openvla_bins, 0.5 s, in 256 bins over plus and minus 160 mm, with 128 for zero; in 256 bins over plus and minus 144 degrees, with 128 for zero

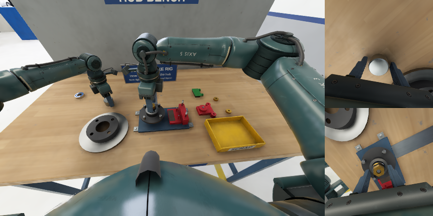R -43 -15 440, 0 69 72, 14 -72 68, 47. L -287 -37 582, 0 70 72, 66 54 -52, 61. Base. Head -5 46. Camera 410, 0 -69 -72

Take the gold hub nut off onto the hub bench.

128 129 129 128 164 166 108 128 128 128 128 128 128 141 128 128 128 128 128
